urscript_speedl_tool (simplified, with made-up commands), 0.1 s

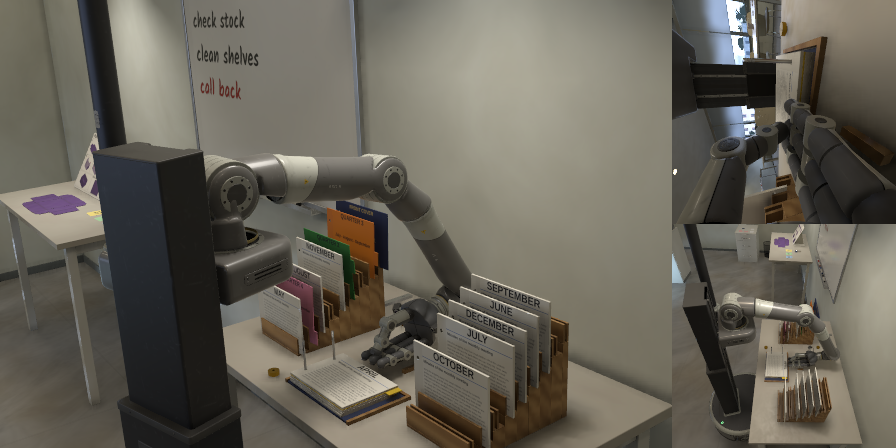R 50 804 1665, -78 28 -56, 24 96 14, 0, tips 0 -6 172, 30 9 189, 0 10 189, -30 8 189. Base. Camera 861, -2 28 96, 100 6 0

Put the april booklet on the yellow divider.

speedl(in_tool([0.003, -0.092, -0.046, -0.38, 0.03, -0.02]), a=5)
rq_move(255)
set_thumb([0.000, 0.000, 0.000])
set_index([0.000, 0.000, 0.000])
set_middle([0.000, 0.000, 0.000])
set_ring([0.000, 0.000, 0.000])
set_base([0.000, 0.000, 0.00])
